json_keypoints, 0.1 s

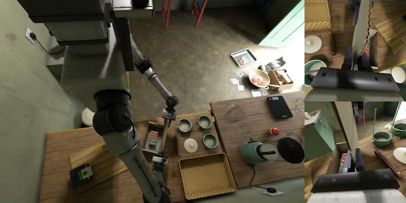R 254 -306 159, 30 94 -17, 95 -31 0, 7. L 305 -161 199, -26 -78 -57, -95 32 0, 18. Base. Camera 140 -373 1192, 8 37 -93, 99 -11 4
{"right": {"points": [217.2, -418.8, 179.9, 240.7, -302.1, 159.5, 266.8, -310.6, 159.5]}, "left": {"points": [336.9, -67.6, 267.3, 287.5, -155.0, 198.8, 323.1, -166.9, 198.6]}, "base": [0.0, 0.0, 0.000]}

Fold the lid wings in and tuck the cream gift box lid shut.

{"right": {"points": [217.1, -418.8, 179.9, 242.2, -302.6, 159.5, 265.9, -310.4, 159.5]}, "left": {"points": [339.7, -58.1, 274.4, 290.4, -145.4, 205.8, 326.0, -157.3, 205.6]}, "base": [0.0, 0.1, 0.000]}
